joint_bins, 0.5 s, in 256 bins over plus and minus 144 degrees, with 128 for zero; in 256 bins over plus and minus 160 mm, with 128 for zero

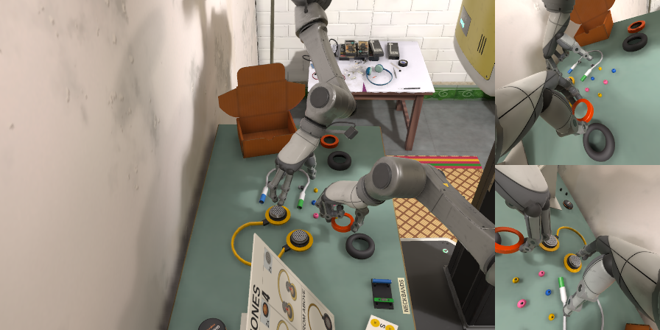R joints 66 28 -109 109 10 -55 92, 485 69 65, 0 0 -100, 77 64 0, 104, tips 9 -10 133, 25 111 135, 7 112 135, -11 44 71. L joints 6 54 -60 133 5 -56 43, 385 176 65, -1 0 -100, -82 57 0, 46, tips 13 -18 134, 26 -81 136, 7 -79 135, -11 -47 60. Torso joints 849. Camera 528 898 887, 7 -74 -67, -100 -3 -6

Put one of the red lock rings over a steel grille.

128 128 128 128 128 128 128 255 128 128 128 128 128 128 128 128 128 128 128 128 131 122 135 120 128 121 138 77 128 128 128 128 128 128 128 128 128 128 128 128 128
